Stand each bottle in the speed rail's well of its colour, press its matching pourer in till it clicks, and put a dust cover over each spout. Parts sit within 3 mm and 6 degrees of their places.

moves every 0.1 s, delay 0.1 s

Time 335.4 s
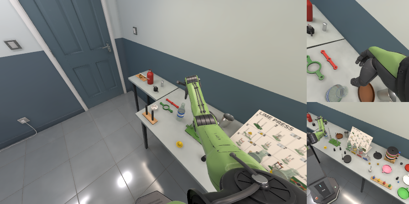C544 R570633410500600500550500587051t515514624i524580626m506580625r490540566e559598315

hold
hold
R496502492500501500500 B500500500
R492505483500502500500
R489508476500503500500
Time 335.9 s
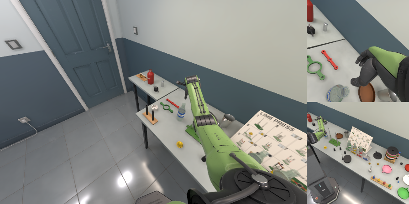C544 R568633407500600500551500586051t515514624i524580626m506580625r490540566e560602312

R489507474
R490506478
R492505484499501500500
R495503492
hold
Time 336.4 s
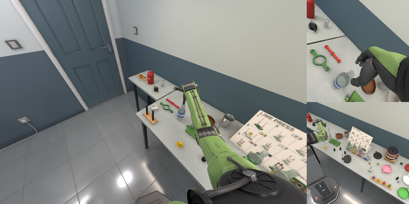C544 R564637396500600500553500585051t515514624i524580626m506580625r490540566e562610305

R499500501500500500500
hold
R500500500t500504500i500495500m500496500
R500504501t500505500m500495500
R500509502500499500500t500505500i500494500m500495500
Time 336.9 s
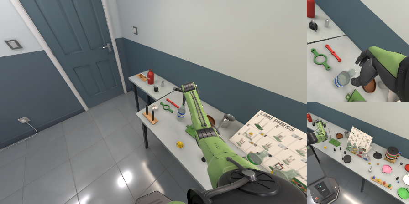C544 R564637396500600500553500585047t515515624i524577626m506577625r490540566e562610305

R499513502t500504500i500494500m500495500
R499516502500498500500t500504500i500494500m500495500
R499515501t500504500i500494500m500495500
R499513501500499500500t500504500i500494500m500495500
R500510500500499500500t500504500i500494500m500495500
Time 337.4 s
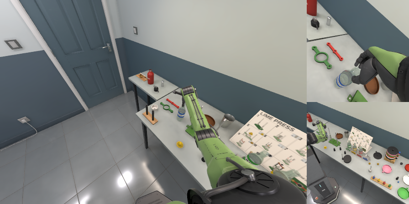C544 R563645397500600500551500586031t515522624i524567626m506569625r490540566e561612304

R500508500t500504500i500494500m500495500
Rt500504500i500493500m500495500
Rt500499500i499499500m500495500
Rt500507499i499496499m500497499
Rt502521494i498490496m500493496r500500497
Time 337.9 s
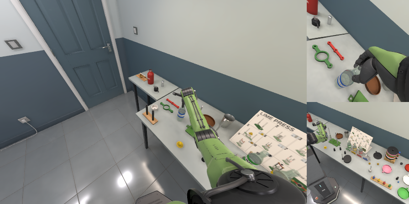C544 R563647397500600500550500586025t515523625i524562626m506563626r490540566e561612303

Rt503532489i498485494m500489494
Rt502525492i498488495m500490495r500500497
R500498500t502523493r500500497
R500491500i497488496m499490496
R500482500500501500500r500500497
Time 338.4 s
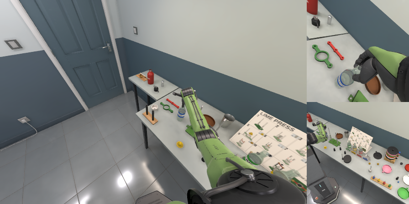C544 R563647397500600500551500586021t515526624i524561625m507563625r490541562e561612303

R499474497500503500500r500501497
R499468492500504500500t502525492i498487496
R499466484500505500500t503528490i497485495m500488495r500501497
R499467476500506500500t503531488i497483494m500486494
R499473473500506500500t503532487i497482493m500485493r500501498
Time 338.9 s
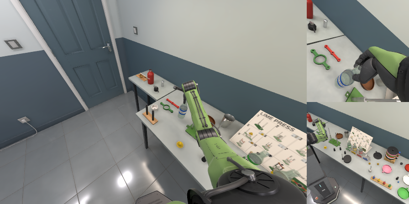C544 R563632392500600500556500583021t515527624i524562626m506563625r490542557e563610304

R499479475500506500500
R499486480499504500500m499485493r500501499
R499492486499503500500
R499496493
hold
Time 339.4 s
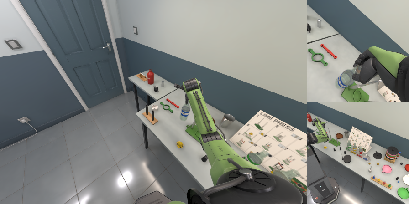C544 R563623381500600500563500578020t515527624i526561626m506563625r490543556e567612301

hold
hold
B498500500
B492500502
B483500505
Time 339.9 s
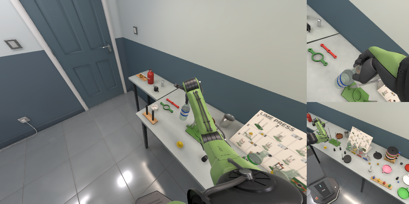C544 R563623381500600500563500578020t515527624i526561626m506563625r490543556e567612300

Rt504531488 B473500509
B465500512
B457499514
B451499516
B444499516
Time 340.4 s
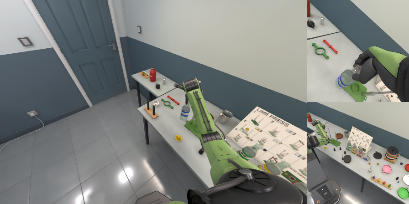C544 R563623381500600500563500578020t516527624i526561626m506563625r490543556e567612303

B439499517
B436499520
B433499521
R499499499 B432499521
B431499521
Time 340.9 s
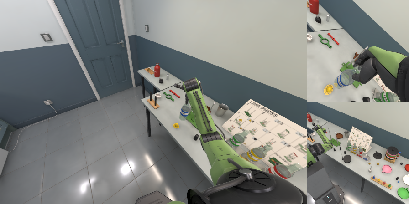C544 R563623381500600500563500578020t516527624i526561626m506563625r490543556e567612304

B432498521
B434498521
Rt505531487i495482492 B438499518
B442499516
B448499516
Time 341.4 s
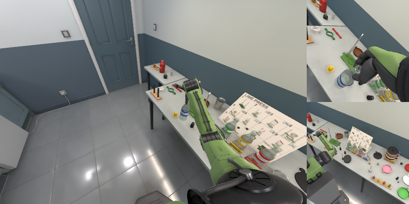C544 R563623381500600500563500578020t516527624i526561626m506563625r490543556e567612304

R500500501 B455499514
B462499511
B469500509
B478500506
B488500504
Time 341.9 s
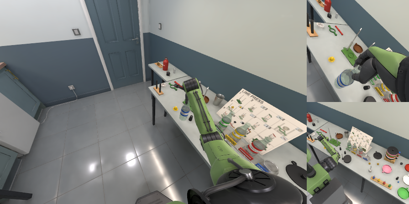C544 R563623381500600500563500578020t517527624i525561625m506563625r490543556e567612302

B496500501
B500500493
B500500482
Rt502531488m499486494 B500500469
R502498497 B500500458
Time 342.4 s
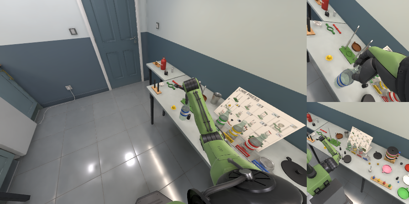C544 R563623381500600500563500578020t517527624i525561625m506563625r490543556e567612301

B500500449
R501500500 B500500441
B500500434
R500499500500501500500 B500500428
R501499498 B500500425
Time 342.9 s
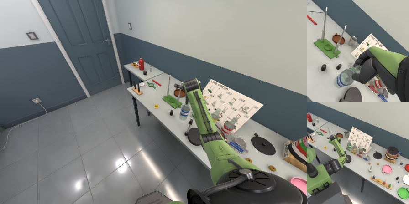C544 R563623381500600500563500577020t517527624i525561625m506563625r490543556e565612302

B500500423
R500499499 B500500423
B500500425
B500500429
B500500434
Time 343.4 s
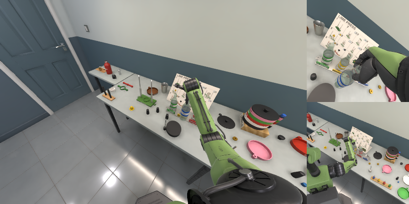C544 R563623381500600500564500577020t517527624i525561625m506563625r490543556e567612301

B500500441
R499499500 B500500450
B500500460
Rt501531488 B500500470
B500500481
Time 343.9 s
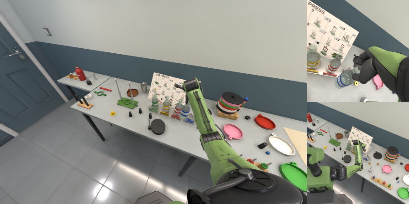C544 R563623381500600500564500577020t517527624i525561625m506563625r490543556e566612302

R499499500
R498499500500499500500
hold
hold
hold
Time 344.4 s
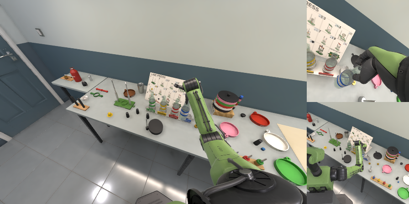C544 R563623381500600500563500578020t515527624i525561625m506563625r490543556e567612301

hold
R506502506500501500500
R513505513500503500500
R520507521500504500500
R525509525500503500500
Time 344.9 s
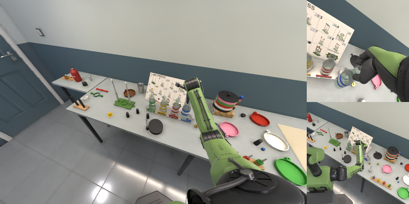C544 R566625385500600500565500576020t515527624i525561625m506563625r490543556e567611302

R526509526500502500500
R525508524501502500500
R519506518
R512504511t504531488i495481493m500485493
R506501505
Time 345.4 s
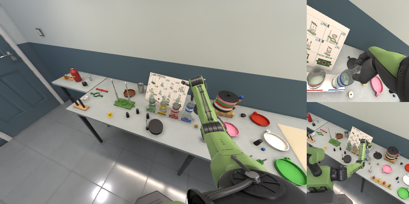C544 R578629397499600500568501573020t515527624i525561625m506563625r490543556e568604308

hold
hold
hold
hold
hold
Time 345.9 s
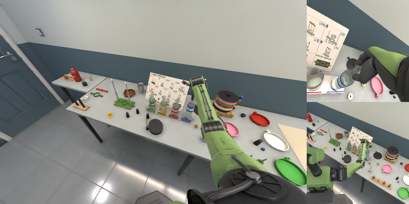C544 R579630398500600500568500573020t516527624i523562626m506563625r490543556e568603309

R498506502500498500500
R496512505500496500500
R497516503
R498517501500498500500
R499520499
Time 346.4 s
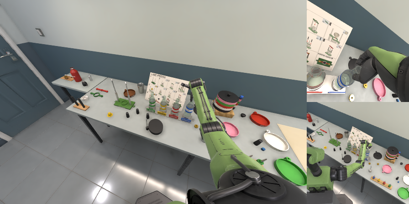C544 R579635400500600500565500576020t516527624i523562626m506563625r490543556e567604308

R500521498500499500500
R500519498500499500500
R500515499
R500508499500499500500
hold
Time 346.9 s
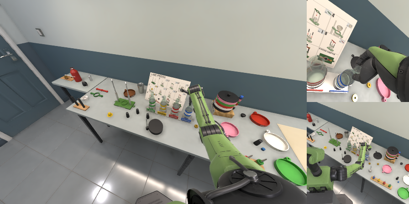C544 R579645399500600500564500577020t516527624i523562626m506563625r490543556e566607306

hold
R500501500
Rt501524492i498485494m500489495
R499500500t500508498i499495498m500496498
R499498500t500499500i500501500m500501500
R500493501500501500500t500498500i499503500m500502500
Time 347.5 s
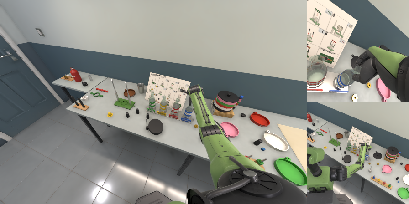C544 R578645399500600500563500577022t515526624i524562626m506563625r490543556e566607306

R500486500t500498500i499503500m500503500
R501482499500502500500t500497500i500504500m500504500
R503483496500503500500t500490500i500513500m500511500r500498504
R508493492500505500500t500487500i500517500m500515500r500499505
R512506488500507500500t500491500r500499505
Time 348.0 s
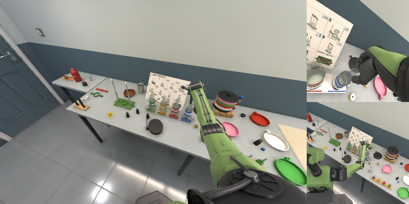C544 R580638398500600500566500575040t515518624i523573626m506573625r490542558e567605307

R514517483500509500500i500506499r500499506
R514521481500509500500r500499505
R511519483500507500500r500499504
R506514488500505500500
R503507494
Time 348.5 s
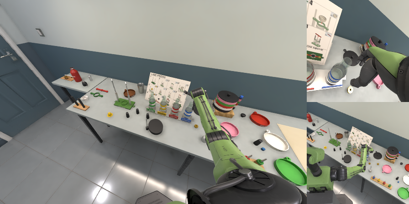C544 R586647390500600500576500564055t515511624i523582625m506582625r490540565e572610300

R501502498
hold
hold
B500500497
B500500487
B500500474
